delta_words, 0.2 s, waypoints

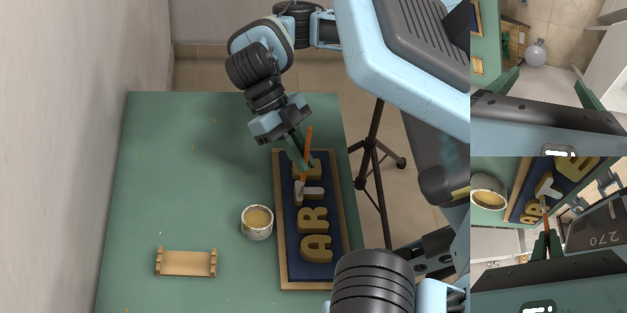R 147 887 807, 51 70 -50, 70 0 71, 9. L 124 686 275, 0 100 0, 2 0 -100, 110. Base. Camera 1016, 1 73 68, 100 -2 0

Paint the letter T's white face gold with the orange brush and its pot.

R left 3 down 1 near 4 tipaway 0 close 9 L right 0 B500500500
